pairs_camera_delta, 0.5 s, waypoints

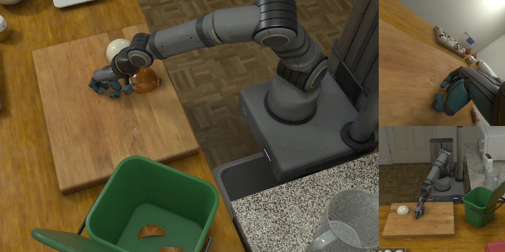R -222 -83 1141, -5 60 80, -95 -28 15, 7, tips 15 26 90, 15 54 92, 5 36 62. Camera 1830, -1 -56 -83

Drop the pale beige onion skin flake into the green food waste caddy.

position x=+0 y=+1 z=+2 rotation rx=+0.0 ry=+0.4 rz=-0.2 grip=-5 thumb thumb_x=+0 thumb_y=+3 thumb_z=-1 index index_x=+0 index_y=-4 index_z=-2 middle middle_x=+0 middle_y=+0 middle_z=-5
